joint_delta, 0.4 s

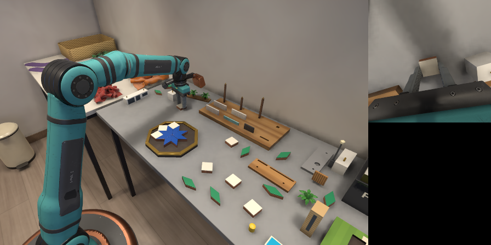R joints -35 20 89 0 71 21, 696 452 25, 0 0 -100, -26 97 0, 41. Base. Camera 387 -508 637, 25 77 -59, 94 -35 -5

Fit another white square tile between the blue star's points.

R508483500501517537496 B500500500
